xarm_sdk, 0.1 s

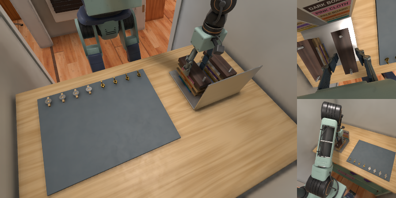R 521 229 107, 0 0 -100, 0 -100 0, 67. Base. Camera 862 -169 605, -47 26 -84, 41 91 5
arm.set_servo_cartesian([520.6, 228.8, 107.4, 179.7, -0.1, 0.1])
arm.set_gripper_position(413)
base.move(0.0, 0.0, 0.0)

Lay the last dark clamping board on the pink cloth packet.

arm.set_servo_cartesian([520.6, 228.8, 107.6, 179.8, -0.2, 0.1])
base.move(0.0, -0.2, 0.0)
